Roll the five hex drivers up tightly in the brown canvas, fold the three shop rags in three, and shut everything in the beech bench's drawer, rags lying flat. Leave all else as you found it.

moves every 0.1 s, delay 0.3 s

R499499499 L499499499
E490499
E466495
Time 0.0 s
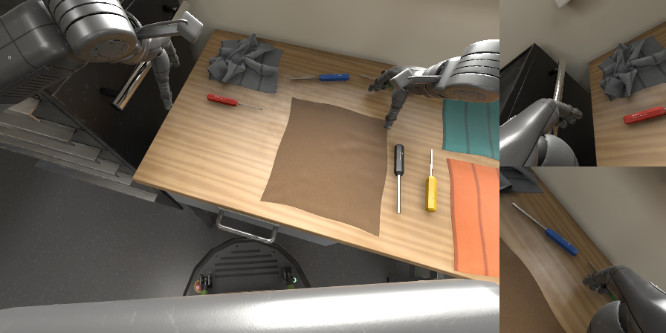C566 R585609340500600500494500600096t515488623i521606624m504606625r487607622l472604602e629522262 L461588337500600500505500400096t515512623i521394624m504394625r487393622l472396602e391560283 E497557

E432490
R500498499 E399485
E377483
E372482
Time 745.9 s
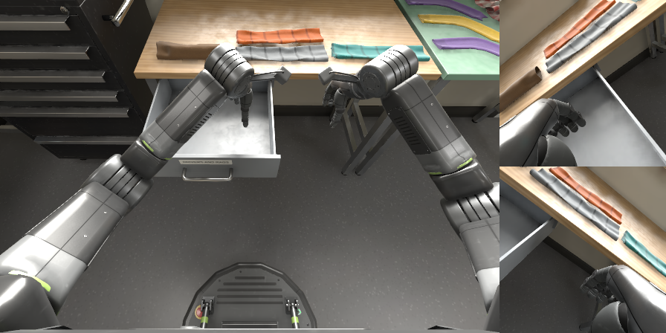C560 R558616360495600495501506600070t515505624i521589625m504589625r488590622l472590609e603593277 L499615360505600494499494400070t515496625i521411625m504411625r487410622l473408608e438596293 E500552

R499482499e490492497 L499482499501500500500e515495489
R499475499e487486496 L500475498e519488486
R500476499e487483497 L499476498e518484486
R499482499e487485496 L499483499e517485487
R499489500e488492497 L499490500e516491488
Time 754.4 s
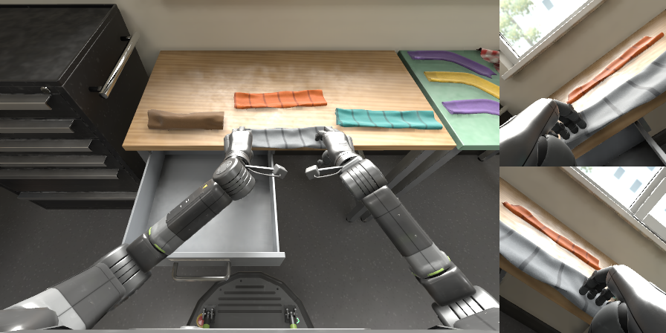C557 R556636352495589545500455589059t515512625i521585625m504587625r488584622l473582611e600618244 L499635352505589544500544410061t515491625i521416625m504414625r487416622l473415609e435624263 E500552

R499500500507501500500t500504500i500495500m500495500l499501499 L500500500507500499500t500496500m500505500
R499500500507501500500t500504500i500495500m500495500r500495500l500507498 L500500500507500499500t500496500i500505500m500505500r500505500l500503500
R499500501508500500500t500504500i500495500m500495500l500508499 L499501501507500500500t500496500m500505500l500503500
R500500502508500500500t500504500i500495500m500495500r500496500 L499500502507500500500t500496500i500505500m500505500r500505500l500504500
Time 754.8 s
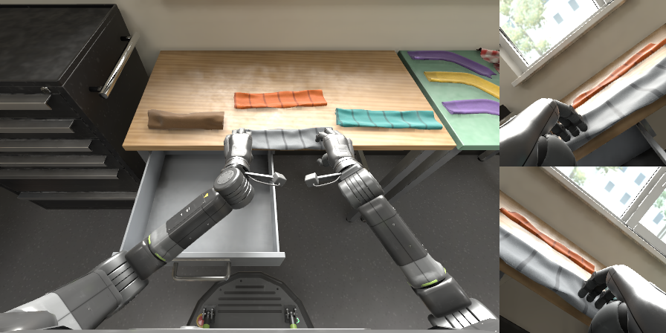C557 R556636353495583555500445584050t515516625i521579625m504582626r488578622l473583610e597621238 L499636353505583555500555417050t515486625i521422625m504421625r487422622l473420609e434625259 E500552

R499500502507500500500t500504500i500496500m500495500r500497500 L499500502508500500500t500496500m500505500l500504500
R499500502507500500500t500504500i500495500m500494500r500496500 L499500502508500500500t500495500i500505500m500505500r500505500l500504500
R499500502507500500500t500504500i500496500m500494500 L499500502507500500500t500495500m500504500r500503500l500504500
R500500502507500500500t500502499i500498499m500498499r500495500 L500499502506500500500t500495500i500505500m500505500r500504500l500504500
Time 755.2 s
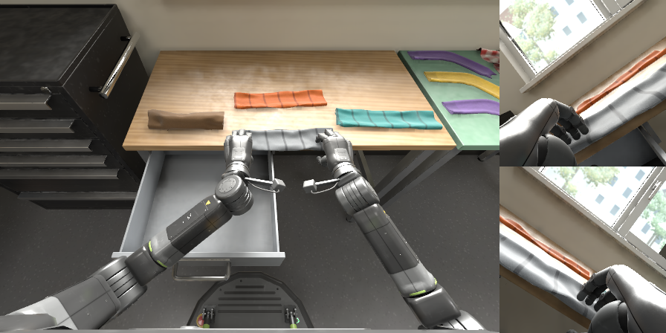C557 R556636354495577564500436577039t515521625i521573625m504576626r488573622l473589609e592624233 L499636354505577564500564423039t515481625i521427625m504427625r487427622l473424609e433626257 E500552

R500499502t500508498i500495499m500497499r500495500 L500499502504500500500t500495500r500503500l500504500
R499498502t499503500i500496500m500494500r500496500l500497500 L500498502t500495499r500506500l500506500
R499497502m500495500r500497500l500491500 L499498503t500498500i500502500m500503500r500502500l500501500
R499498502t500500501i500497500m500495500r500496500l500491500 L499497503t500495500i500505500m500506500r500504500l500505500
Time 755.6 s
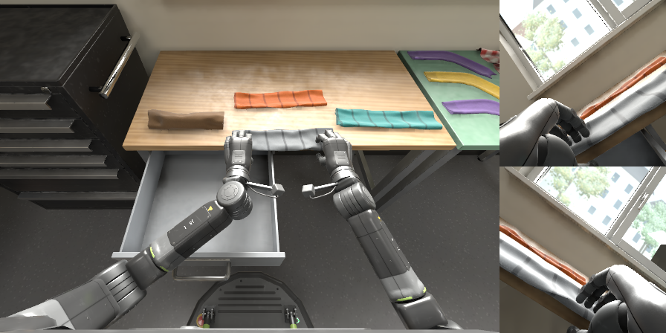C557 R556636355494571570500430571030t516526624i521569625m504572625r488568622l473589609e587626231 L499635355505571570500570429028t515475625i521432625m504432626r487432622l473429609e434626256 E500552

R499498502t500503500i500496500m500494499l499494499 L499497502r500503500
R500498501t500504500i500496500m500495500r500495500l499492499 L500497501t500495500i500505500m500506500r500505500l500505500
R500497499t500504500i500496500m500495500l500490500 L500498500i500502500m500502500r500504500l500504500
Rt500503500i500496500m500494500r500495500l500489500 L499497498t500493498i500504499m500503499r500506500l500506500
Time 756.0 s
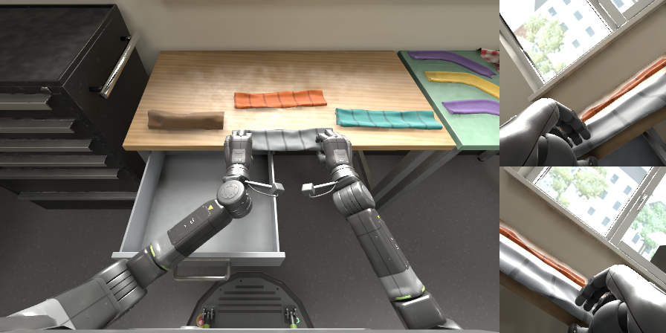C557 R556635356495571570500430571022t515528624i521565625m504566625r488564622l473579610e587626232 L499635356505571570500570429018t516470625i521436625m504436626r487436622l473435610e434626256 E500552

R499497498t500504500i500496500m500494499l500488500 L499497498t501487496i499507498m500505498r500506500l500506500
R499497498t500504500i500495500m500493499r500495499l500494500 L499497498t501484494i499509497m500506497
R499497498t500504500i500495500m500493499r500494499l501494500 L500497498m500504498
R500497498t500504500i500495500m500494500r500495500l501494500 L499498498t500497499i500503499m500501500e497499501
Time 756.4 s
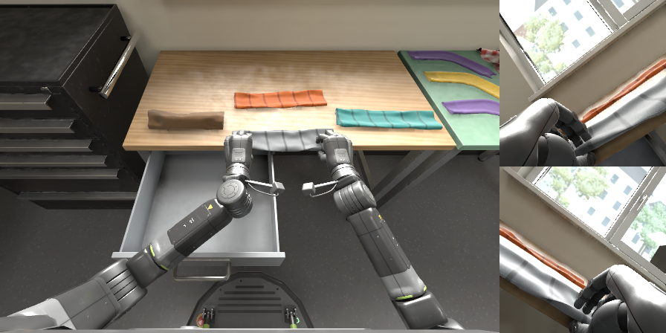C557 R556634355495571570500430571014t515532624i521560625m504562626r488559622l472567610e587626232 L499634355505571570500570429009t516464623i521440625m504440625r487442622l473440610e434626256 E500552

Rt500504500i500495500m500494499r500495500l500494500 Lt500496499i500504499m500501500e497498502
Rt500505500i500494500m500493499r500495500l500494500 Lt501495499i500505499m500502500
Rt500506500i500494499m500493499r500495500l500494500 L500499500t501493497i500506498m500503499r500501500l499501500
Rt500508499i500493498m500495499l500494499 Lt501491497i500507498r500502500
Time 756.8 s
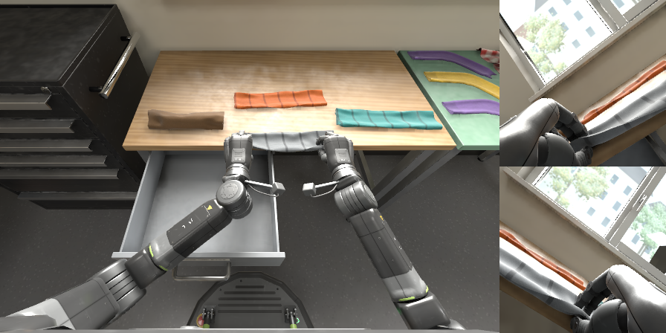C557 R556633354495571570500430571004t515536625i521555626m504556626r488553622l473558610e588626231 L499633355505571570500570429001t516458622i520443624m504443624r487445622l473443610e433626256 E500552

Rt500509497i499494498l500495499 Lm500503499l500502500
Rt501516495i499490497m501494497
R500502500500500500500t502522492i498487495m501492496 Lt501490496i499508497m500504499
Rt502523492i498487495
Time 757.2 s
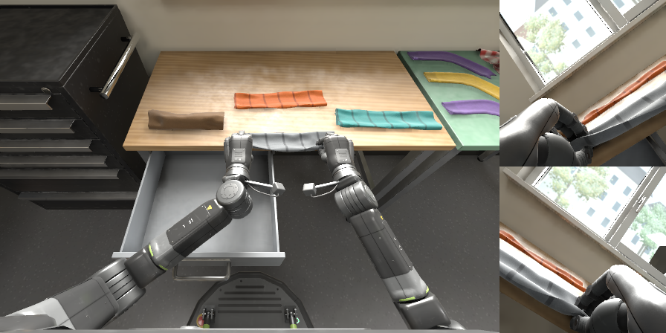C557 R556633354495571570500430571001t515537626i522553626m503553627r487549622l472550609e588626231 L499633355505571570500570429000t516458622i521443625m504443624r487446622l472444610e433626257 E500552

R499502500m501492496 Lr500501500
Ri499488495 L499500500
hold
L499501501
Rm500492496
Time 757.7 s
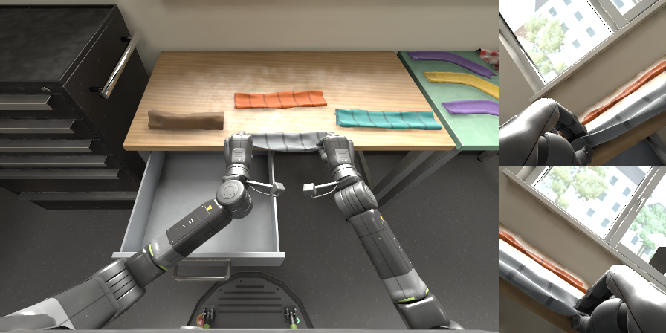C557 R556633354495570571500429571000t515537626i522551626m504552627r487548622l472549609e588626231 L499633355505571570500570429000t516458622i520443625m504444625r487447622l473445610e433626257 E500552

Ri498488495
hold
Rt502524491
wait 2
R500501500 L500499501
R500499501 L500497501
R499496501498500499500e508497505 L499494500
R499493501e511496507 L499491500499501500500
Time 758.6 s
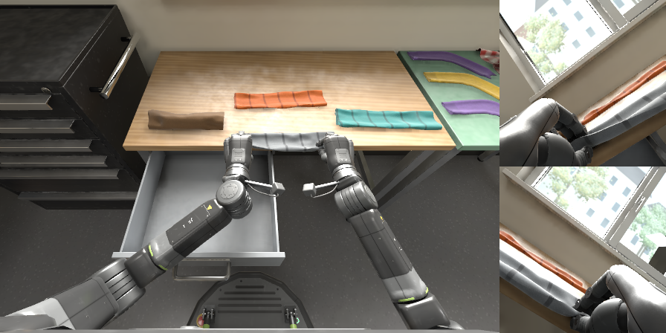C557 R556633354494570571500429571000t515537626i522551626m504552626r487548622l472549609e588626231 L499633355505571570500570429000t516458622i520443625m504444625r487447622l473445610e433626257 E500552

R499490500497500500500i498488495 L499490500497501500500l500501500
R499488500496500500500 L499488500496500499500
R498485500495500500500 L498486499495500499500
R498485500494500500500 L498485499493500500500
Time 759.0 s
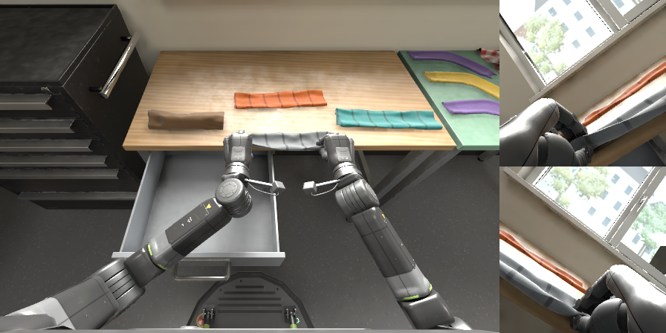C557 R556631354495572569500431572000t515537626i522551626m504552626r488547622l472549609e592624233 L499630355505572569499570428000t516458622i520443625m504445624r487447622l473445610e432625258 E500552

R497485499493500500500 L498486499493500500500
R498488499493500500500 L499488498494500500500
R498491499495500500500 L499491499496500500500
R499495499 L499495499497500500500
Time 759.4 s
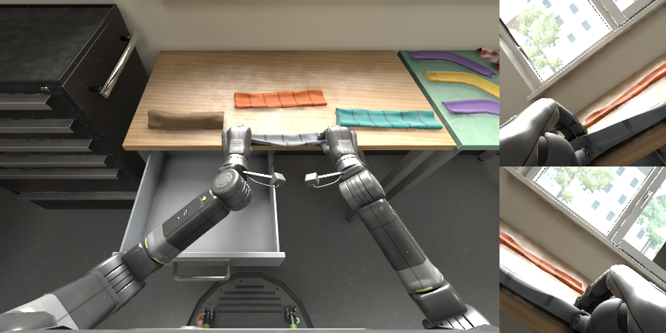C557 R555625354495577563500437577000t516538626i523552626m504552626r488547622l472549609e597620239 L498625354506577563500563422000t516458622i520443625m504445624r487447622l473446610e433624261 E500552

R499497499499500500500
hold
L499499500
hold
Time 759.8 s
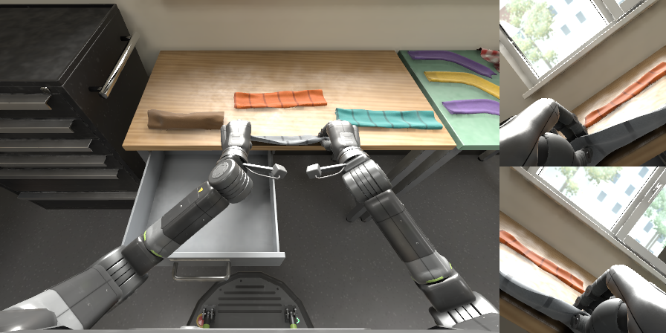C557 R555623353495581558500442581000t516538625i523552626m504552626r488547622l472549609e599619242 L498622353506581559500559419000t516458622i520443625m504445624r487447622l473446610e433624262 E500552

hold
hold
R499500501
L499498500
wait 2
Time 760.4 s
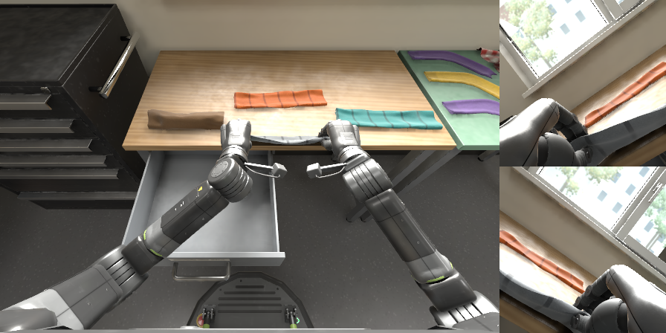C557 R555623353495581558500442581000t516538625i523552626m504552626r488547622l472549609e599619242 L498622353506581558500559419000t516458622i520443625m504445624r487447622l473446610e433624263 E500552

R500499499
L499500499
R498499498 L498499498
R495498496 L496499496
R492498492499500500500 L492499492499500500500
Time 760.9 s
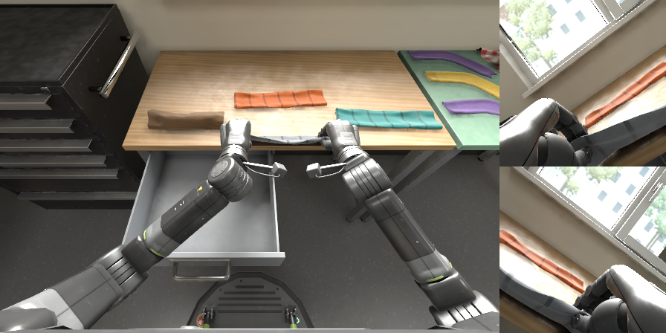C557 R555623353495581558500442581000t516538625i523552626m504552626r488547622l472549609e599619242 L498622353506581558500559419000t516458622i520443625m504445624r487447622l473446610e433624263 E500552

R489497489498500499500 L488499489498500500500
R486496487497500499500 L486498486497500500500
R483496485497500500500 L484497485496500500500e485499494
R480497485497500500500 L480498486496499501500e481498493
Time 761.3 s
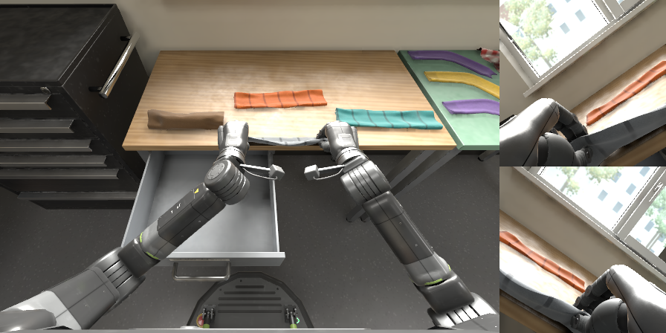C557 R552622351495582557500443582000t516538625i523552626m504552626r488547622l472549609e598620241 L495622351506582557500558418000t516458622i520443625m504445624r487447622l473446610e431624260 E500552

R478498486496500500500 L477499487497499500500
R474499489496500500500 L475500489497500500500
R472500492497500500500e480508508 L472501491496500500500
R469501493497500500500e478508509 L469501493496500500500
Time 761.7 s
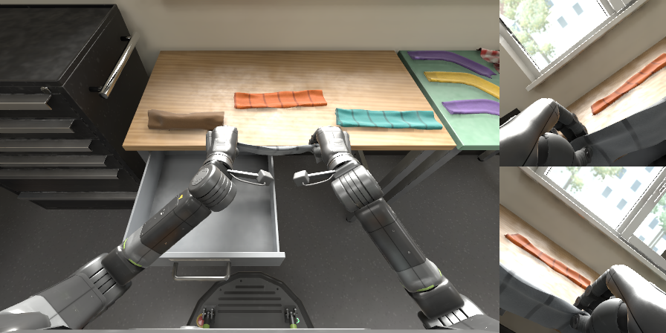C557 R546622345495584554500446584000t516538626i523552626m504551626r488547622l472549609e595622241 L489621345505584554500554416000t516458622i520443625m504445624r487447622l473446610e426624258 E500552

R468501494496500500500 L468501494496500500500
R468502495496500500500 L468502495497500500500
R468502495497500500500 L468502495497500500500
R469503495497500500500 L469502495497500500500e470485490
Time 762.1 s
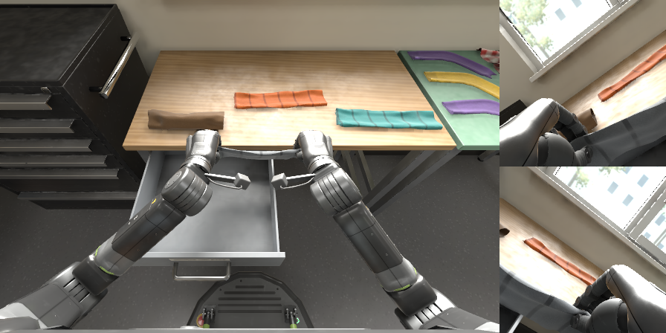C557 R532622341495587549500451587000t516538625i523552626m504551626r488547622l472549609e584626244 L475622341505587549500549413000t516458622i520443625m504445624r487447622l473446610e413621253 E500552

R471503496497500500500 L470503496496500500500
R473504498497500500500e484500512 L473504498497500500500
R475506499497499500500e493497517 L475506499497500500500
R477508500497499500500e496496519 L477507500497500501500
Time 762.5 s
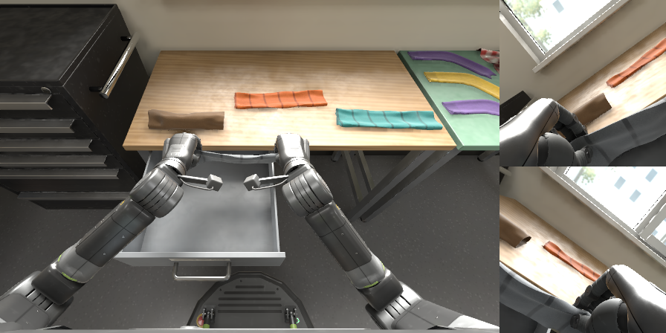C557 R519624339495589545500455589000t516538625i523552626m504551626r488547622l472549609e572628247 L462624339505589545500545410000t516458622i520443625m504445624r487447622l473446610e401615248 E500552

R479509501497500500500e496495518 L478508501
R479508502e496494519 L478508502498500500500
R479508502498500501500e495494518 L479508502497500500500
R482508501497500501500e492497513 L482507501
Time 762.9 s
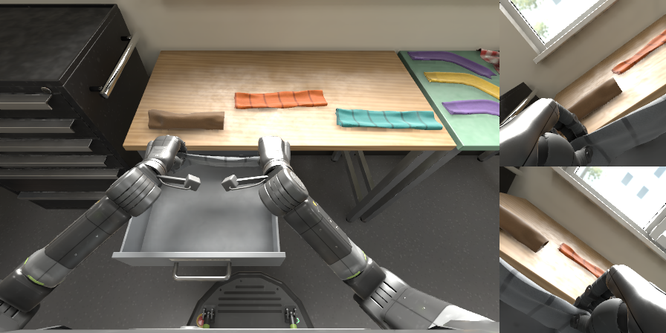C557 R510626339495591541500459591000t516539625i523552626m504551626r488547622l472549609e570627252 L453626339505591541500541409000t516458622i520443625m504445624r487447622l473446610e394611245 E500552

R485506501 L485506501498500500500
R490504500 L490504501
R494502500499500500500 L494502501
hold
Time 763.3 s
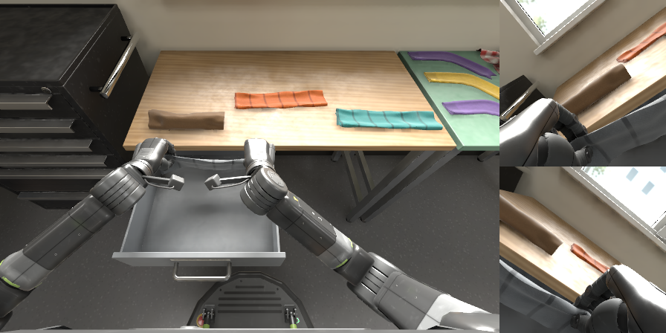C557 R502630339495592538500462592000t516539625i523552626m504551626r488547622l472549609e567625259 L445630339505592539500539408000t516458622i520443625m504445624r487447622l473446610e388606242 E500552

R500499500 L500499500
hold
hold
hold
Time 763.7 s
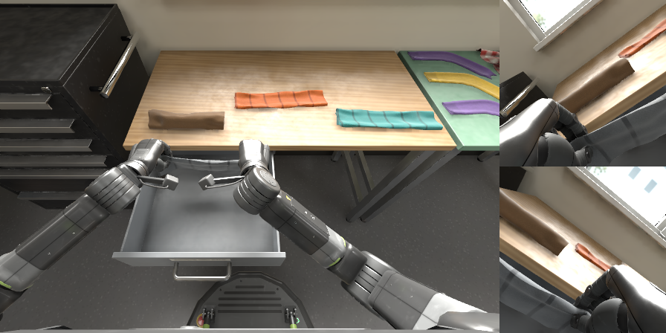C557 R499631339495593537500463593000t516539625i523552626m504551626r488547622l472549609e564626260 L442631339505592538500538407000t516458622i520443625m504445624r487447622l473446610e386604241 E500552

hold
R502500500 L502499499
L503499499
hold
R501499500
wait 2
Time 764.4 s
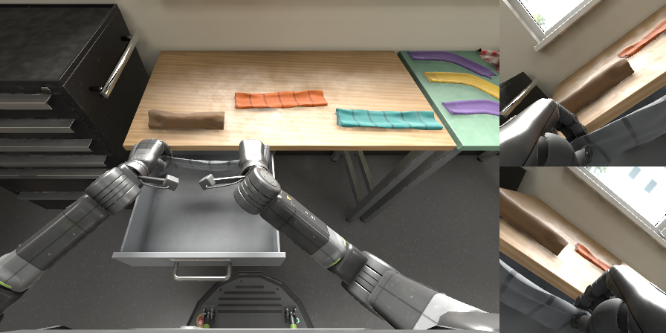C557 R499631339495593537500463593000t516539625i523552626m504551626r488547622l472549609e565626260 L443631339505592538500538407000t516458622i520443625m504445624r487447622l473446610e386604241 E500552

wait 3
R501501501 L500502501
R501504502 L500505503
R501509504 L500509505
R500513506 L500512507
R500515507 L499515507
R500516507 L499515508
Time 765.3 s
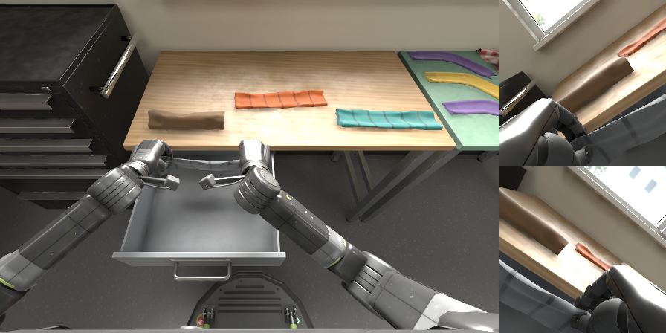C557 R499633340495593537500463593000t516539625i523552626m504551626r488547622l472549609e565626260 L442633340505592538500538407000t516458622i520443625m504445624r487447622l473446610e387605241 E500552

R501516507 L500516507499499500500
R501516507500499501500 L500516507
R501516507 L501516507
R501516506 L501516507
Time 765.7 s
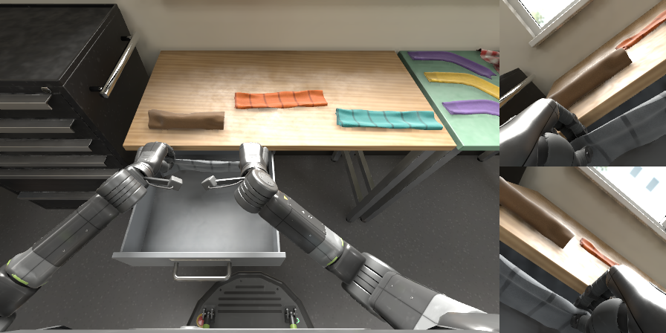C557 R499640344495593537500463593000t516539625i523552626m504551626r488547622l472549609e565626259 L442640344505593537500537407000t516458622i520443625m504445624r487447622l473446610e390608241 E500552

R500516506499500500500e500499503 L500516506499500500500
R500516506e500499504 L500516505
R501515505e499499502 L501514504
R501514502499500500500 L501514502499500500500
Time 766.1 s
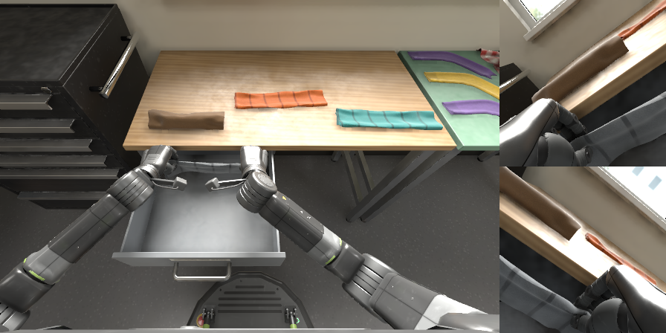C557 R499647346495593537500463593000t516539625i523552626m504551626r488547622l472549609e565626259 L442647346505593537500537407000t516458622i520443625m504445624r487447622l473446610e392610242 E500552

R501511500 L501512500
R501510498499500500500 L500510498499500501500
R501509495 L500508495
R500507492 L501507492499500500500
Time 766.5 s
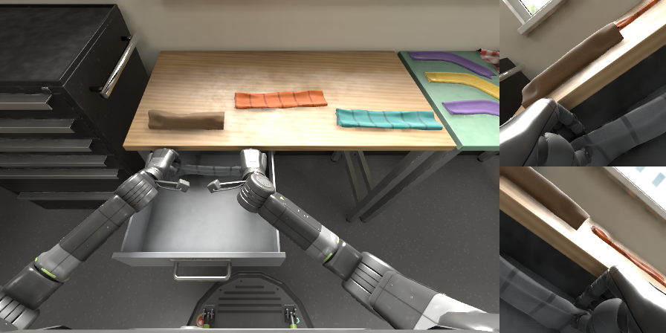C557 R499653348495593535500465594000t516539625i523552626m504551626r488547622l472549609e565626260 L442653348505593535500535406000t516458622i520443625m504445624r487447622l473446610e395612243 E500552

R501506491 L501506491
R501505490 L501505490e497499493
R501506490499500500500 L501505490
R501505490 L501505490
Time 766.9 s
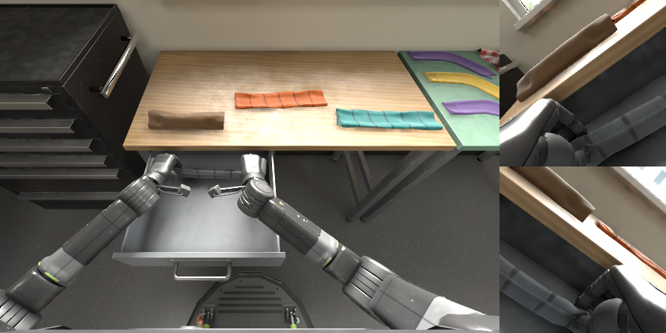C557 R499657345495594535500465594000t516539625i523552626m504551626r488547622l472549609e565626258 L442657345505594534500534406000t516458622i520443625m504445624r487447622l473446610e395613241 E500552

R501504491 L500505491
R501505490 L500504491499500500500
R500505490499500500500 L501504490
R500504490 L501503491
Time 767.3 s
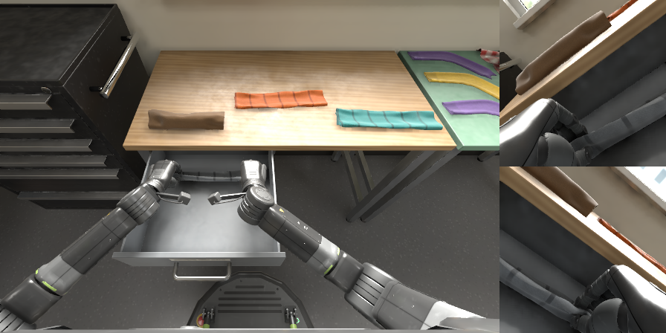C557 R499659341495594534500466594000t516539625i523552626m504551626r488547622l472549609e565627255 L442660341505594534500534406000t516458622i520443625m504445624r487447622l473446610e395613238 E500552

R501503491 L501503491499500500500
R501503491499500500500 L501503491
R501502492 L500502491
R500502492499500500500 L500502492499500500500
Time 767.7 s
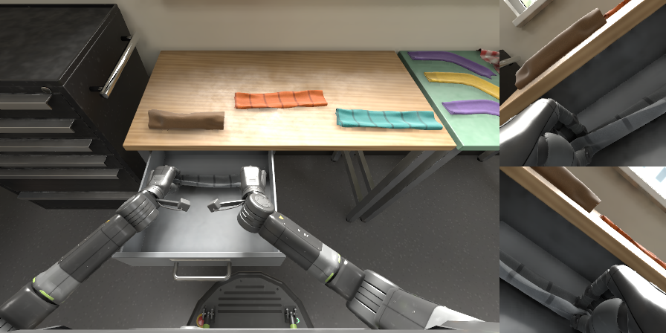C557 R499662337495594533500467594000t516539625i523552626m504551626r488547622l472549609e566628251 L442662337505594533500533405000t516458622i520443625m504445624r487447622l473446610e395613234 E500552

R501502493 L501501493
R501502493499500500500e503500498 L501502493499500500500
R501501495 L501502495
R500500497 L501500497
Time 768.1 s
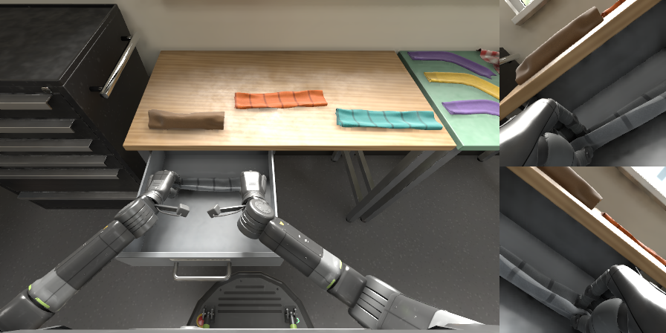C557 R499663333495595532500468595000t516539625i523552626m504551626r488547622l472549609e566629248 L442663333505595532500532405000t516458622i520443625m504445624r487447622l473446610e394613231 E500552

hold
hold
R501500500
L501500500
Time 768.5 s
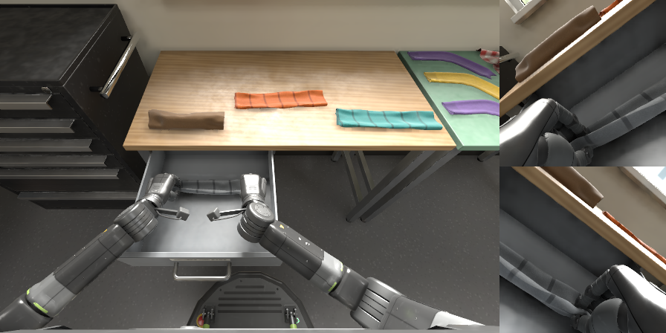C557 R499663332495595532500468595000t516539625i523552626m504551626r488547622l472549609e567629248 L442663332505595531500531405000t516458622i520443625m504445624r487447622l473446610e394613230 E500552

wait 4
R501500502 L500499502
R501500503 L500499503
R501500505500500501500 L501500505
R501500506 L501500506
R501500506 L501500506
R500501506 L501500506500501501500
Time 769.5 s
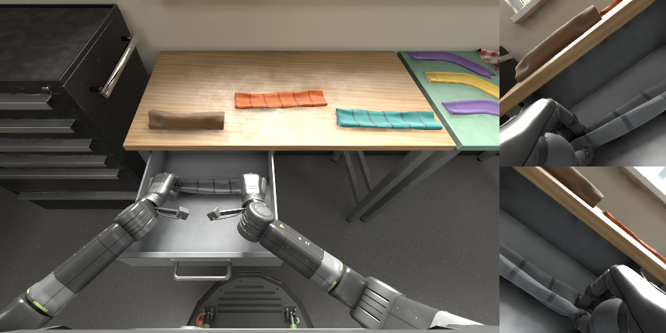C557 R499664332495595531500469595000t516539625i523552626m504551626r488547622l472549609e567629248 L442664332506595531500531405000t516458622i520443625m504445624r487447622l473446610e394613231 E500552

R500501506500501500500 L501500506
R501500506 L500500506501500500500
R501500506 L500500506
R501500506 L501500506
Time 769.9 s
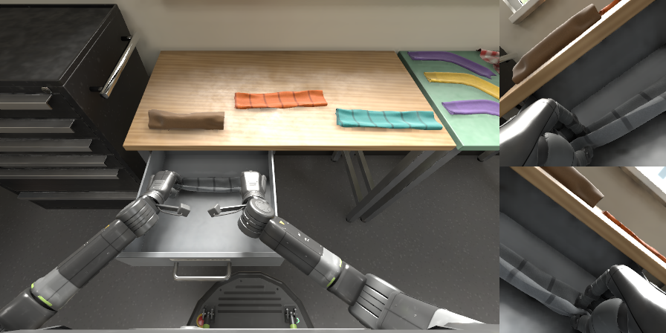C557 R499664335495595531500468595000t516539625i523552626m504551626r488547622l472549609e566629250 L442664335505595531499531405000t516458622i520443625m504445624r487447622l473446610e395613233 E500552

R501500506501500501500 L501499506
R501500506 L501499506
R501500506 L501499506
R501500506 L501499505
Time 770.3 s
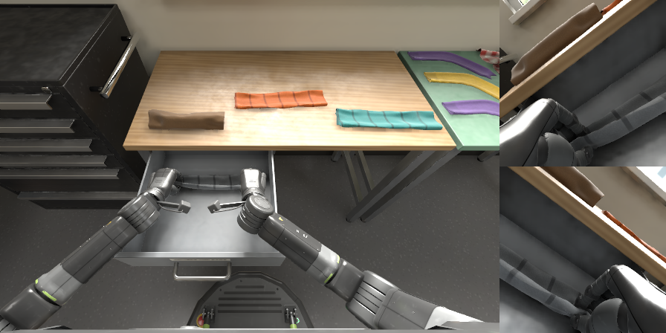C557 R499664338494595532501468595000t516539625i523552626m504551626r488547622l472549609e565628251 L442664338505595532500532405000t516458622i520443625m504445624r487447622l473446610e396614235 E500552

R501500506 L500499505
R501500506 L501499506
R501500506 L501499506501500501500
R501500506 L501500506
